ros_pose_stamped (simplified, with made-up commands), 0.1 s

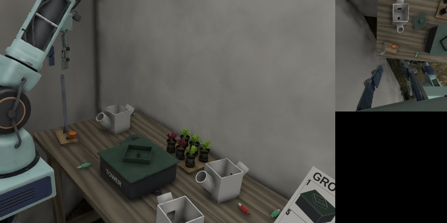R 365 380 338, -7 -2 -100, 28 -96 0, 60. Base. Camera -161 -701 653, 67 63 -40, 70 -71 7
pose: {position: {x: 0.3652, y: 0.3800, z: 0.3379}, orientation: {x: 0.990, y: 0.139, z: -0.036, w: 0.004}}
gripper: {position: 0.0602}
base: {forward: 0.0000, left: 0.0000, turn_left: 0.000}

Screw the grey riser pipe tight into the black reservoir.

pose: {position: {x: 0.3764, y: 0.4128, z: 0.3379}, orientation: {x: 0.978, y: 0.208, z: -0.003, w: -0.005}}
